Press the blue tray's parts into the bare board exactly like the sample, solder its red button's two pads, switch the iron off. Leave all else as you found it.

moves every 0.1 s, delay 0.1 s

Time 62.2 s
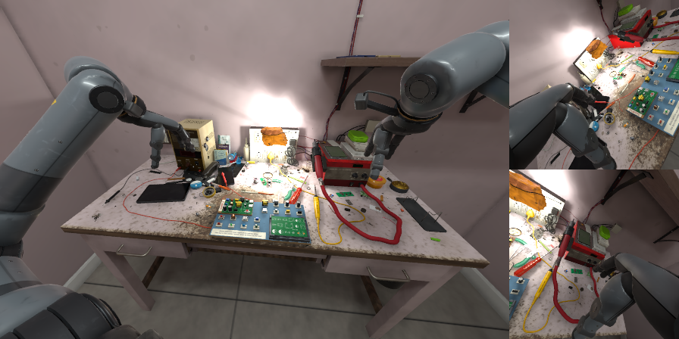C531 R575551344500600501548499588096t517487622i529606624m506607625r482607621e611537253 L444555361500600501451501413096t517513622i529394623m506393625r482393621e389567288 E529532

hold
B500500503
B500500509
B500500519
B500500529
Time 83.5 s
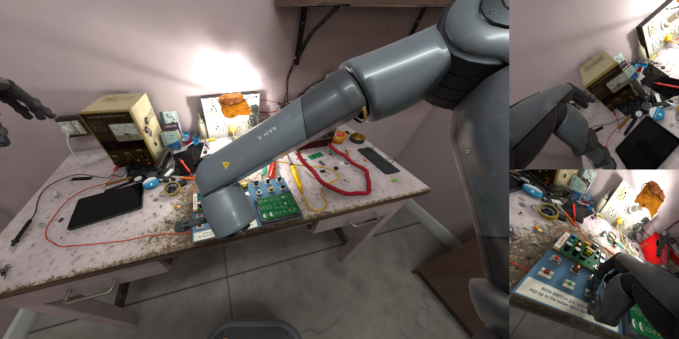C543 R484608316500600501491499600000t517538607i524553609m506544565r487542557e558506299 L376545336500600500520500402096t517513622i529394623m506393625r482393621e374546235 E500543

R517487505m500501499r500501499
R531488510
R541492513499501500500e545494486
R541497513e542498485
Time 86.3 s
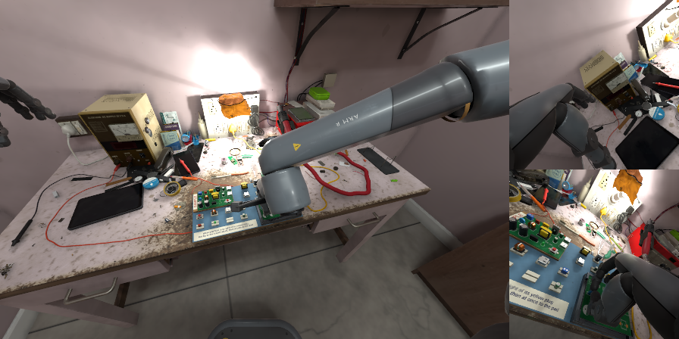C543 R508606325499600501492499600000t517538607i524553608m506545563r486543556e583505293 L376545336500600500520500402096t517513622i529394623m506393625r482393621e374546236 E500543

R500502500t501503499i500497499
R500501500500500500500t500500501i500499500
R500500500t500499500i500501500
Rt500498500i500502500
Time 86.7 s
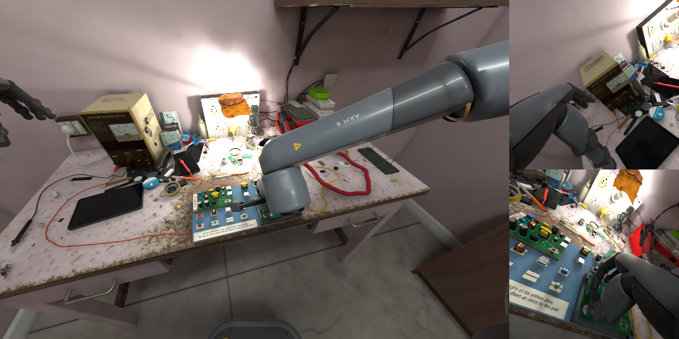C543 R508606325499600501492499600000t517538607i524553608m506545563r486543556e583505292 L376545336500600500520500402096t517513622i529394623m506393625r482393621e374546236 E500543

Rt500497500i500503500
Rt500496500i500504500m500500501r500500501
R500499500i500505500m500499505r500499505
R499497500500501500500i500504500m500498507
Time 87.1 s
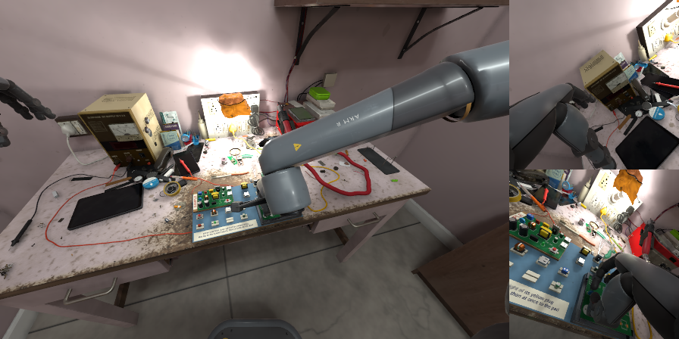C543 R508606324499600501492499600000t517535607i525556608m506545564r486543556e583505292 L376545336500600500520500402096t517513622i529394623m506393625r482393621e374546235 E500543

R496495500500505500500t500499500m500499507r500499505
R492494500500511500500t500498501i500502501m500500506r500499505
R490496500500520500500m500501504r500499505
R491498501500528500500i500501500m500501503r500499504
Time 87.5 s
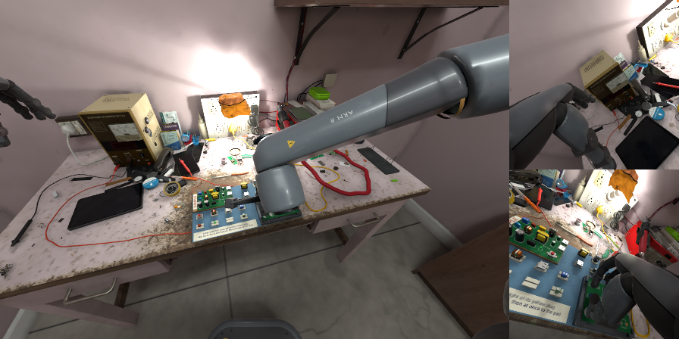C543 R506604324499600501501499600002t517533607i525560609m506543572r487542562e579504293 L376545336500600500520500402096t517513622i529394623m506393625r482393621e374546235 E500543

R491500500500531500500e463501511
R491500500500532500500m500500501e464503510
R492500500500532500500e467506509
R492500500499532500500
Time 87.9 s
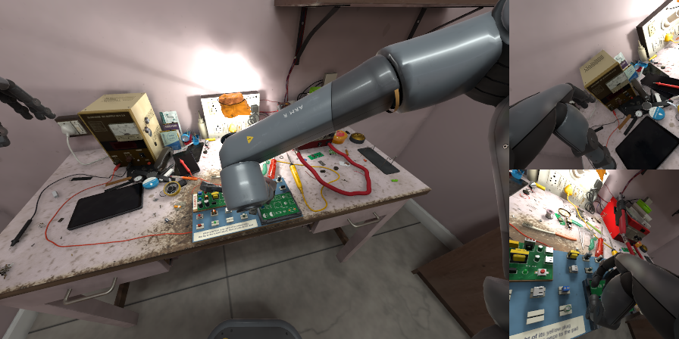C543 R502603325499600502550499586004t517532608i525560609m506544575r487541566e561505299 L376545336500600500520500402096t517513622i529394623m506393625r482393621e374546235 E500543

R491500501499532500500
R491500501500532500500
R492500500500532500500
R492500500499531500500
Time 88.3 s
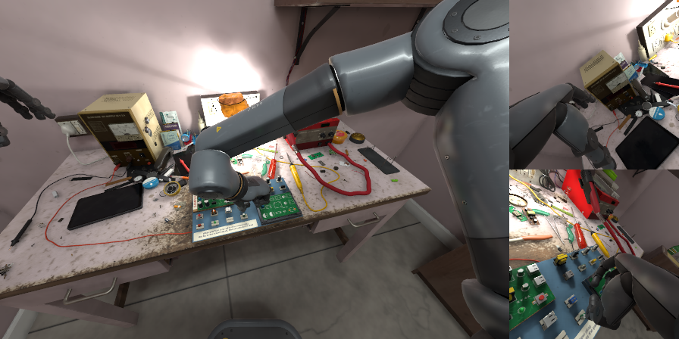C543 R498603325499600502586500551004t517532608i525560609m506544575r487541566e550511303 L376545336500600500520500402096t517513622i529394623m506393625r482393621e374546235 E500543

R492501501499528500500
R491502501500525500500
R490505501500516500500
R490508500500507501500
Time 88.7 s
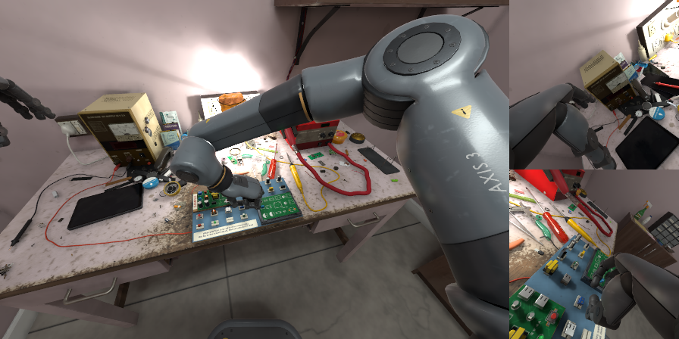C543 R494604325500600501599500513004t517532608i525560609m506544575r487541566e544517305 L376545335500600500520500402096t517513622i529394623m506393625r482393621e374546235 E500543

R495506500
R499501500500501500500
R500500500500500500500
hold
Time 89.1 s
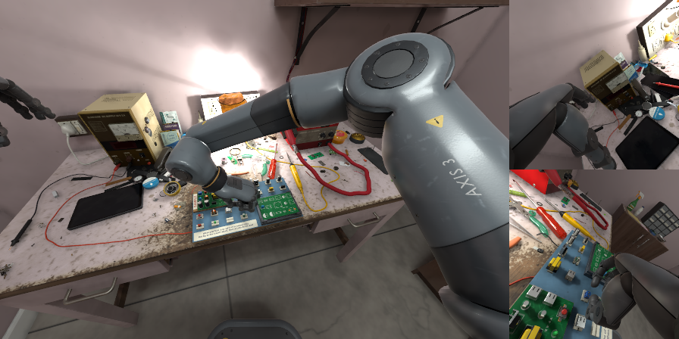C543 R492606325499600501600500509004t517532608i525560609m506544575r487541566e542518305 L376545336500600500520500402096t517513622i529394623m506393625r482393621e374546235 E500543

hold
R500504500
R500508500500501499500
R500507500
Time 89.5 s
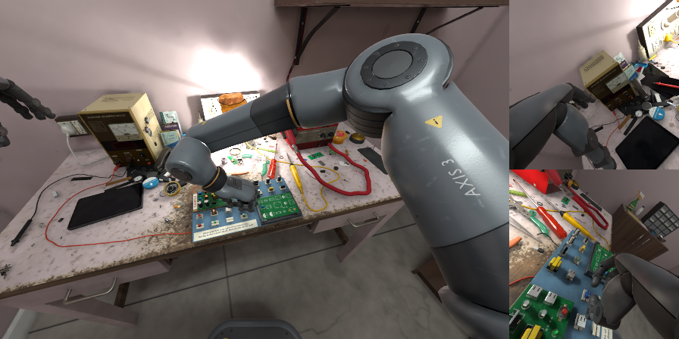C543 R492607325499600501600501509004t517532608i525560609m506544575r487541566e542519306 L376545336500600500520500402096t517513622i529394623m506393625r482393621e374546236 E500543

R500504500
hold
hold
Rt500503499i500498500
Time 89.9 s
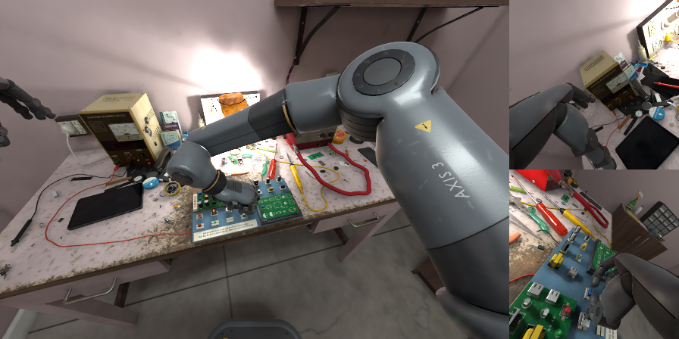C543 R492609325500600501600500508004t517532608i525560609m506544575r487541566e541520306 L376545336500600500520500402096t517513622i529394623m506393625r482393621e374546235 E500543

Rt500505499i499495500
hold
Rt500504500i499495500
Rt500498500i500499500
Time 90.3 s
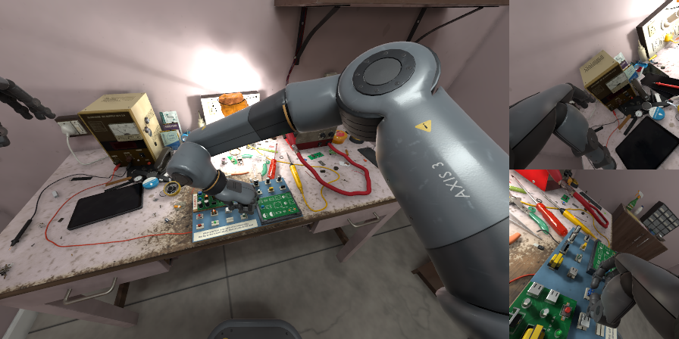C543 R492609325500600501600500508000t517535607i525557609m506544575r487541566e541520306 L376545336500600500520500402096t517513622i529394623m506393625r482393621e374546235 E500543

Rt501501499i500498498m500500499
Rt501504498i500496497m500500497r500500497
Rt501505497i499495497
Rm500500497r500500497
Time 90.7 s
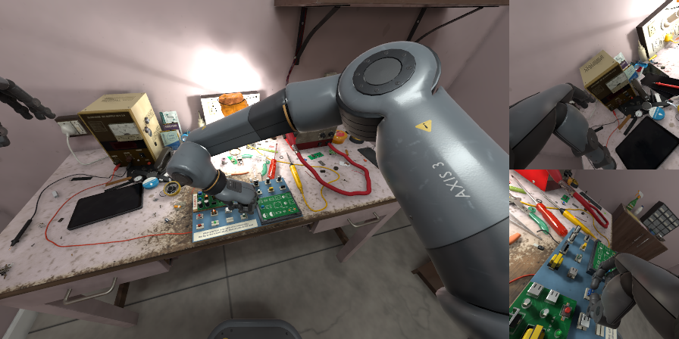C543 R492609325500600501600500508000t517534607i525556608m506544574r487541566e541520306 L376545336500600500520500402096t517513622i529394623m506393625r482393621e374546235 E500543

Rt501506497m500500497r500500497
Rm500500497r500500497
Rm500500497
R500500500m500500497r500500497
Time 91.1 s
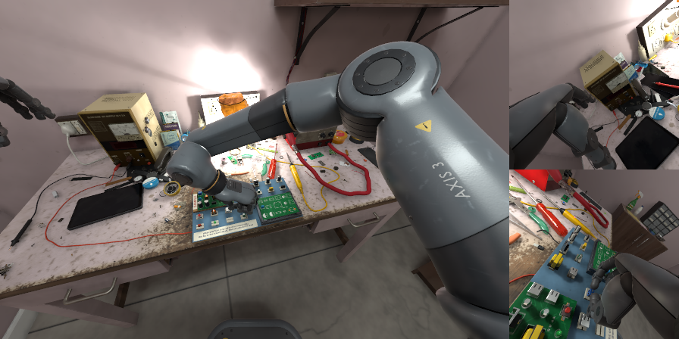C543 R492609325500600501600500508000t517535607i525556609m506544570r487541561e541520306 L376545336500600500520500402096t517513622i529394623m506393625r482393621e374546235 E500543

hold
Rm500500497r500501497
hold
hold
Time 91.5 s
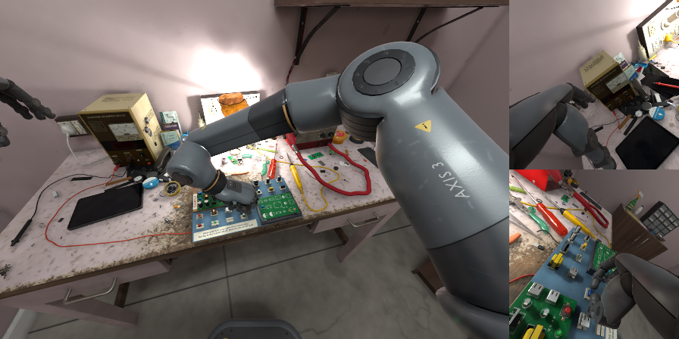C543 R492609325500600501600500508000t517535607i525556609m506544567r487541558e541520306 L376545336500600500520500402096t517513622i529394623m506393625r482393621e374546235 E500543

R500497500m500501498r500501499
R501493500
R505491501
R510490502e509489497
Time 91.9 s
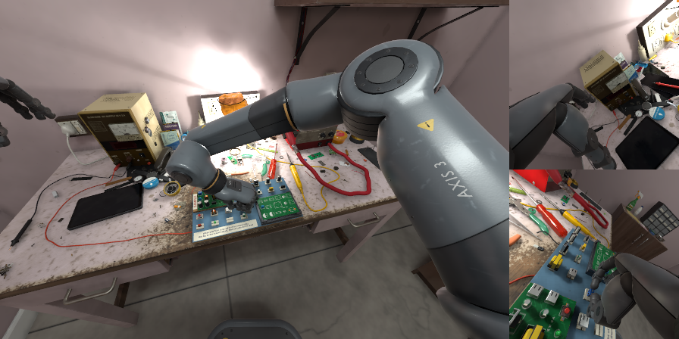C543 R492607325500600501600500508000t517535607i525556609m506545564r486542557e543519306 L376545336500600500520500402096t517513622i529394623m506393625r482393621e374546235 E500543

R518489503
R524489505500500501500
R525495505500500502500
R522501504
